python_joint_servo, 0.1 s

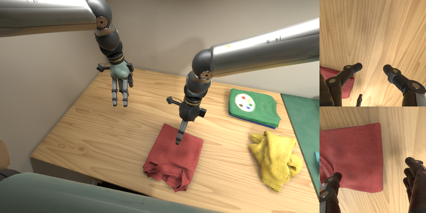R joints 115 14 -123 109 -54 24 -161, 432 -38 80, -17 4 -98, 95 -26 -17, 126, tips 0 -73 145, 23 71 147, 0 71 147, -23 72 147. L joints 116 43 -117 100 -72 21 -34, 548 231 153, 0 -13 -99, 100 0 0, 41, tips 0 30 145, 23 -103 129, 0 -29 147, -23 -103 129. Torso joints 661. Base. Head 10 52. Camera 129 14 600, 60 11 -79, 17 -99 0
right.servo_j([2.008, 0.239, -2.153, 1.905, -0.939, 0.419, -2.810])
right.gripper.move(0.126)
right.move_thumb(0.000, -0.073, 0.145)
right.move_index(0.023, 0.071, 0.147)
right.move_middle(0.000, 0.071, 0.147)
right.move_ring(-0.023, 0.072, 0.147)
left.servo_j([2.026, 0.744, -2.034, 1.741, -1.260, 0.373, -0.587])
left.gripper.move(0.041)
left.move_thumb(0.000, 0.030, 0.145)
left.move_index(0.023, -0.103, 0.129)
left.move_middle(0.000, -0.029, 0.147)
left.move_ring(-0.023, -0.103, 0.129)
torso.move(0.661)
base.move(0.000, 0.000, 0.000)
head.move(0.173, 0.906)

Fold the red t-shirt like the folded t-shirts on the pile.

right.servo_j([1.999, 0.236, -2.156, 1.906, -0.935, 0.405, -2.807])
right.gripper.move(0.125)
right.move_thumb(0.000, -0.070, 0.145)
right.move_index(0.023, 0.069, 0.147)
right.move_middle(0.000, 0.069, 0.147)
right.move_ring(-0.023, 0.070, 0.147)
